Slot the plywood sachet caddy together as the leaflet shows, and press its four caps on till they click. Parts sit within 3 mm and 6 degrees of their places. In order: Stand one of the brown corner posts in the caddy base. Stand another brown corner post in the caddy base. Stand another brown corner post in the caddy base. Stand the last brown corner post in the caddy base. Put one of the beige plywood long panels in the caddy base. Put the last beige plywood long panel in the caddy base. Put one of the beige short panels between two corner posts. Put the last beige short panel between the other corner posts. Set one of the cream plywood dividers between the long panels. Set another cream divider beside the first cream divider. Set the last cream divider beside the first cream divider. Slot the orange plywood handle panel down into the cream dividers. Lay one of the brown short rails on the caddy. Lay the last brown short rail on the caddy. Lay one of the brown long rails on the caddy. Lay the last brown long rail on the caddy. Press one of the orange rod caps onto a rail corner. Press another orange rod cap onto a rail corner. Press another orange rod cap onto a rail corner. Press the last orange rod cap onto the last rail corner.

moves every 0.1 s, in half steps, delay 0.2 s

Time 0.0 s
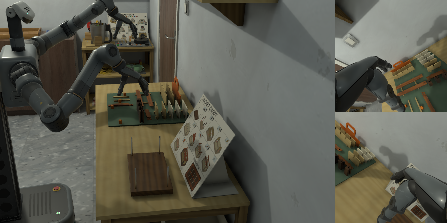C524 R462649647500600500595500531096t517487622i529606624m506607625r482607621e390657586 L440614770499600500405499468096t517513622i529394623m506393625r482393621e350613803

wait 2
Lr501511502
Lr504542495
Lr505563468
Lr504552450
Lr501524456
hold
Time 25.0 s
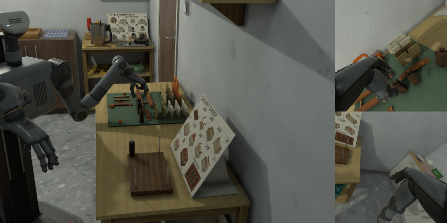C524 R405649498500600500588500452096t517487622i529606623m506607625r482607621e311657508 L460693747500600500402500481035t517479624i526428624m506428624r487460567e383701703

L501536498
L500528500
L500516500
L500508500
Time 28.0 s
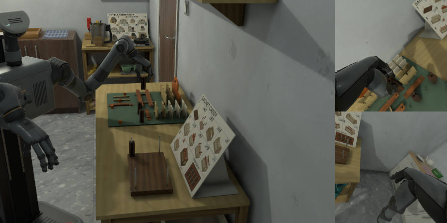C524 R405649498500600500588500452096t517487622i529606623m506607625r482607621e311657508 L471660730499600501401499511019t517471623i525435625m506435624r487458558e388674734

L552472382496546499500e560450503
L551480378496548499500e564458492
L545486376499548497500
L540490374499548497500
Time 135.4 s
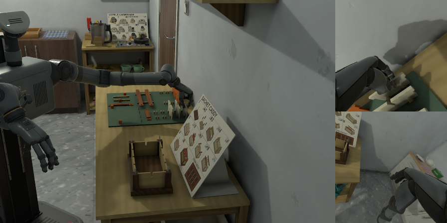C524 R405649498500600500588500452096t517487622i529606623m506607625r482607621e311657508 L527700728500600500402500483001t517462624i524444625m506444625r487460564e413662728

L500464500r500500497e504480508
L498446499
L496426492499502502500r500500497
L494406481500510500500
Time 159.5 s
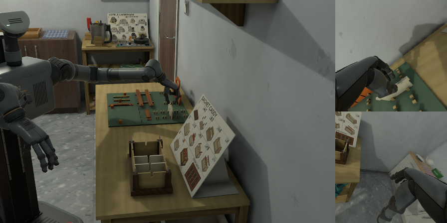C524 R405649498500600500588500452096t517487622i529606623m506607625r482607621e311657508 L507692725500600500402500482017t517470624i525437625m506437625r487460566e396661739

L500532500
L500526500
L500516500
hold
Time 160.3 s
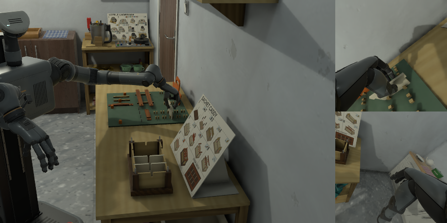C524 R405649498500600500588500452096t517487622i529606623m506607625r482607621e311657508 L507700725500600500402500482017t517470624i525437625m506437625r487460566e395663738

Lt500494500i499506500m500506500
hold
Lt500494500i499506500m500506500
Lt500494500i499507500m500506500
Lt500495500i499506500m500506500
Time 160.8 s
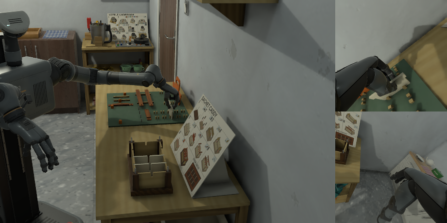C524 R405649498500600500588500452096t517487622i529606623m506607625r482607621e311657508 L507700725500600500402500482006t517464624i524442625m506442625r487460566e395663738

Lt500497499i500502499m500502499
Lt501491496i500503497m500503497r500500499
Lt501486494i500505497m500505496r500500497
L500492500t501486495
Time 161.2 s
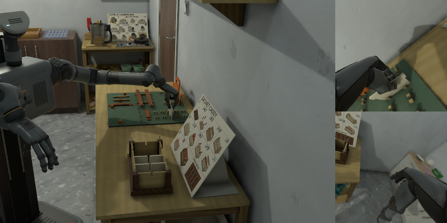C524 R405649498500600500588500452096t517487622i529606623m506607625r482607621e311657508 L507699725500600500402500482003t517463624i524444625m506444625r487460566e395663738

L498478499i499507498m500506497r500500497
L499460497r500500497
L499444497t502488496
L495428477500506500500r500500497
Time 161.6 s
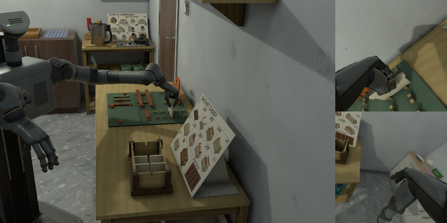C524 R405649498500600500588500452096t517487622i529606623m506607625r482607621e311657508 L507695725500600500402500482001t517462623i524444625m506444625r487460562e396662738

L485420442500518500500
L479424411500530500500r500499497e509474505
L473434390501536498500e514476503
L471448379501542498500e518482497
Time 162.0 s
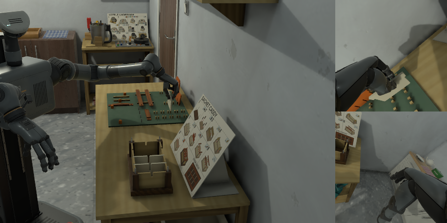C524 R405649498500600500588500452096t517487622i529606623m506607625r482607621e311657508 L504678710501600500400501498001t517462623i524444625m506444624r487459559e398657739

L470458374500548500500r500499499e523482495
L471464372500550500500
L469468372499552497500
L469470370499556497500
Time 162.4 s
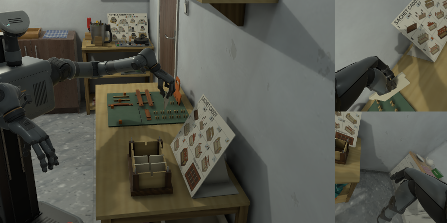C524 R405649498500600500588500452096t517487622i529606623m506607625r482607621e311657508 L498670687501600501404501528001t517462623i524444625m506444624r487458557e402653738

L469474370498558499500
L470478368498556499500
L470482368496556499500
L468484367496556499500
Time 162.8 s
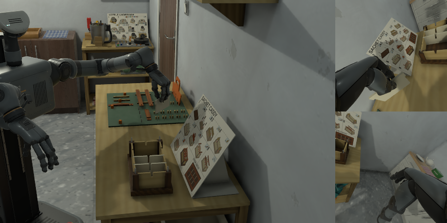C524 R405649498500600500588500452096t517487622i529606623m506607625r482607621e311657508 L492664659503600500423502564001t517462623i524444625m506445624r487458557e412647734

L468486367497554497500
L471490366497552497500
L471496366496550499500
L469506365498546499500
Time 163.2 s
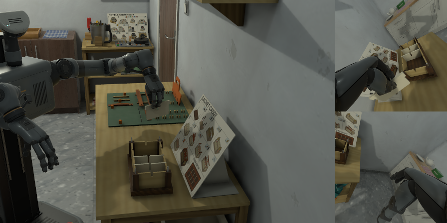C524 R405649498500600500588500452096t517487622i529606623m506607625r482607621e311657508 L485661630503600498455503589001t517462623i524444625m506445624r487458557e426646722

L468514367498540499500
L471526383498532499500
L479542411498520499500
L487548443498510499500
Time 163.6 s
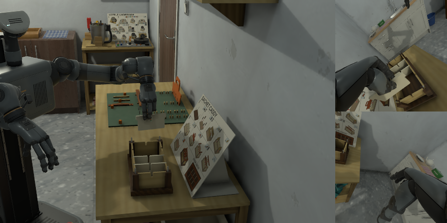C524 R405649498500600500588500452096t517487622i529606623m506607625r482607621e311657508 L479664603502600497483504599001t517462623i524444625m506445624r487458557e438651702

L496542475
L498532493
L500522500
L500512500498500499500
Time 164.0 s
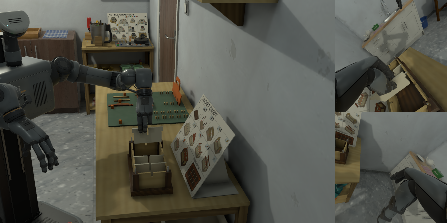C524 R405649498500600500588500452096t517487622i529606623m506607625r482607621e311657508 L477673595502600496488504599001t517462623i524444625m506445624r487458557e438655697

L500506500
L500504500
hold
L500502500
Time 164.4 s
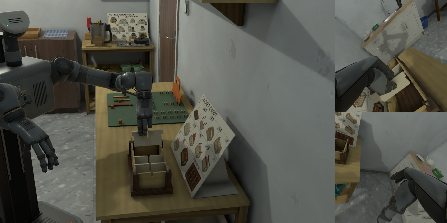C524 R405649498500600500588500452096t517487622i529606623m506607625r482607621e311657508 L477675595503600495488505599001t517462623i524444625m506445624r487458557e438656698

hold
hold
hold
L497506501501498503500
L498514499501498504500
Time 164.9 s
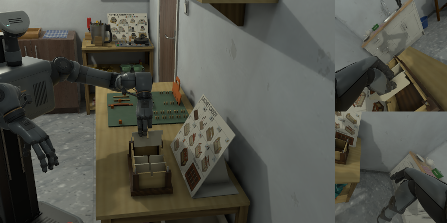C524 R405649498500600500588500452096t517487622i529606623m506607625r482607621e311657508 L477676595503600495488505599001t517462623i524444625m506445624r487458557e438656698

L498518499501498504500
L498518499
L500512500
L500506500
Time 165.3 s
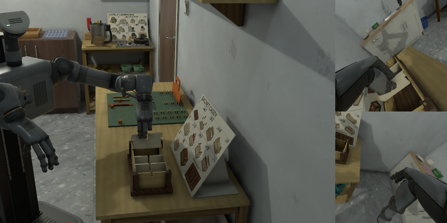C524 R405649498500600500588500452096t517487622i529606623m506607625r482607621e311657508 L476679595500600496486504599001t517462623i524444625m506445624r487458557e437658698

L500502500
hold
hold
L500518500
L500538500
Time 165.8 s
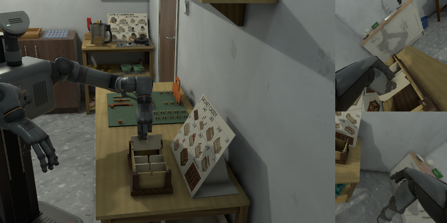C524 R405649498500600500588500452096t517487622i529606623m506607625r482607621e311657508 L476680595500600496486504599001t517462623i524444625m506445624r487458557e437658698

L499554502
L500558500
L500552500
L500538500
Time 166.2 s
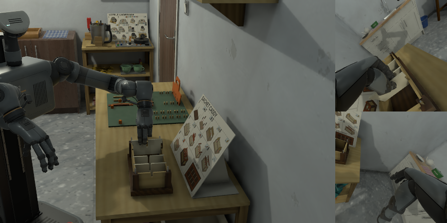C524 R405649498500600500588500452096t517487622i529606623m506607625r482607621e311657508 L476690595500600496486504599001t517462623i524444625m506445624r487458557e435662699

L500524500
L500510500
hold
hold
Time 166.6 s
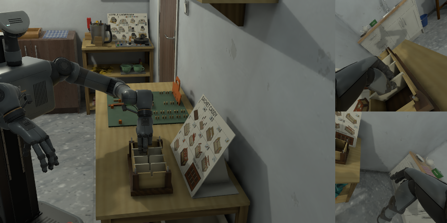C524 R405649498500600500588500452096t517487622i529606623m506607625r482607621e311657508 L476696595500600496486504599001t517462623i524444625m506445624r487458557e434664699

Lt501494498i500504498m500503499
Lt500499500i500501500m500501500
Lt500501500i500499500m500499500
Lt500501500i500498500m500498500
Lt500502500i500498500m500497500
Lt500503500i500497500m500497500
Lt500506500i501494500m500495500r500501503
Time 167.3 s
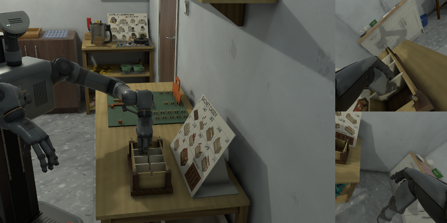C524 R405649498500600500588500452096t517487622i529606623m506607625r482607621e311657508 L476696595500600496486504599006t517464624i524442625m506442625r487458557e434664699

Lt500504500r500501505
Li500497500r500501505
Lr500501506
hold
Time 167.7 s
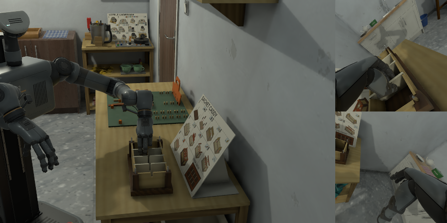C524 R405649498500600500588500452096t517487622i529606623m506607625r482607621e311657508 L476696595500600496486504599016t517469624i525437625m506438625r487459562e434664699

Lr500500503
L500490500
L500472500r500500501
L500450513
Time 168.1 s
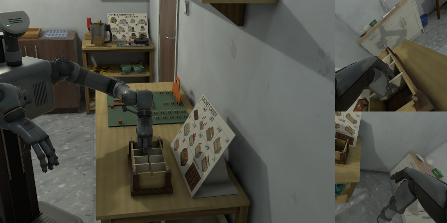C524 R405649498500600500588500452096t517487622i529606623m506607625r482607621e311657508 L476695595500600496486504599016t517469624i525437625m506437625r487460566e434664699

L506434534501498498500
L512432565501492498500
L518446599501484498500
L524460619501478496500
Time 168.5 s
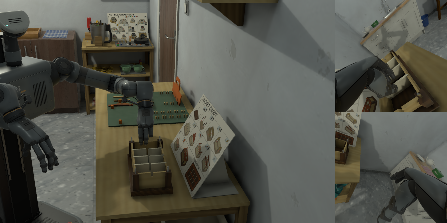C524 R405649497500600500588500452096t517487622i529606623m506607625r482607621e311657508 L478683602501600496484504599016t517469624i525437625m506437625r487460567e434659704

L526470626504474495500
L525476628504470495500
L525480628504468495500
L525482628504468495500
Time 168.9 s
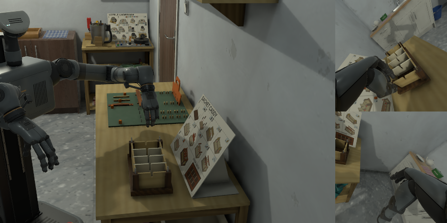C524 R405649498500600500588500452096t517487622i529606623m506607625r482607621e311657508 L483676629506600498465504594016t517469624i525437625m506437625r487460567e423650724

L525486628506468496500
L525488628506466496500
L527490629508462494500
L528492632508460494500
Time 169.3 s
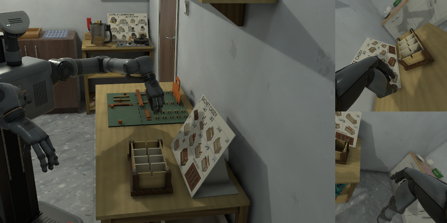C524 R405649498500600500588500452096t517487622i529606623m506607625r482607621e311657508 L488672657510600502444503583016t517469624i525437625m506437625r487460567e409645736

L528492632508460496500
L528494632508462496500
L528494632509460497500
L526496631509460497500
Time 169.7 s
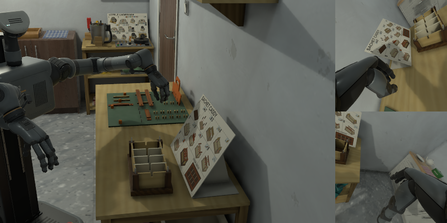C524 R405649498500600500588500452096t517487622i529606623m506607625r482607621e311657508 L494670684512599510423502564016t517469624i525437625m506437625r487460567e399650741

L526498631509460497500
L528500632509460499500
L528498632509462499500
L528500632511462499500e499484504
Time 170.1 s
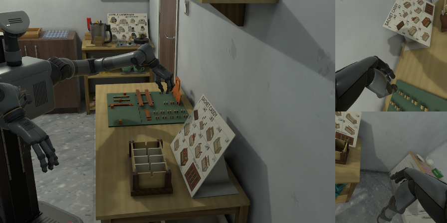C524 R405649498500600500588500452096t517487622i529606623m506607625r482607621e311657508 L500668712509598519408501539016t517469624i525437625m506437625r487460567e395651742

L527502633511464499500e503480503
L527502633509464499500e513480500
L528504632508466501500e518482496
L528504632508468501500e525474494
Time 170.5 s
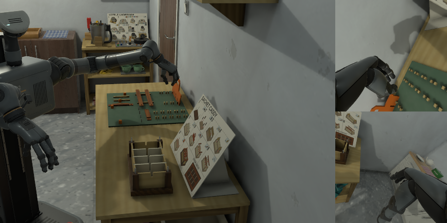C524 R404649498500600500588500452096t517487622i529606623m506607625r482607621e311657508 L506668741503596527401500514016t517469624i525437625m506437625r487460567e395647743

L528508632508470501500e530468491
L528510632508472501500
L529514630506476502500
L524514618504482499500
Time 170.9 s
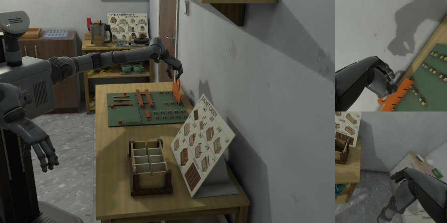C524 R405649498500600500588500452096t517487622i529606623m506607625r482607621e311657508 L512669768496595532400498491016t517469624i525437625m506437625r487460567e403641741

L518518592504490499500
L512522571
L508524547
L506532521
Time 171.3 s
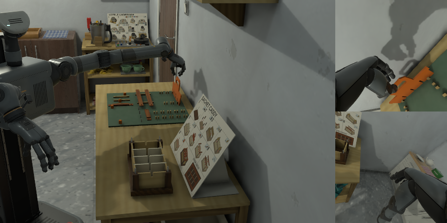C524 R405649498500600500588500452096t517487622i529606623m506607625r482607621e311657508 L515672789493594533401498483016t517469624i525437625m506437625r487460567e415637733

L502530507
L501516503
L499508502
L500504500
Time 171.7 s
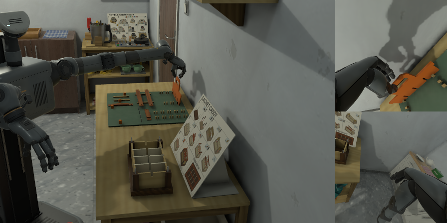C524 R405649498500600500588500452096t517487622i529606623m506607625r482607621e311657508 L516677792493594533401498483016t517469624i525437625m506437625r487460567e418639731

hold
hold
L504516506501498498500
L505528510501498496500
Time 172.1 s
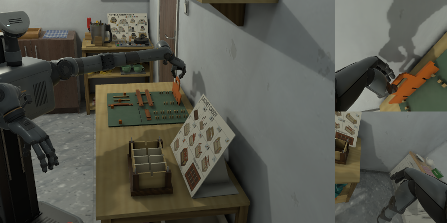C524 R405649498500600500588500452096t517487622i529606623m506607625r482607621e311657508 L516677792493594534401498483016t517469624i525437625m506437625r487460567e418639731

L499530510
L487522508e481502519
L486514504
hold
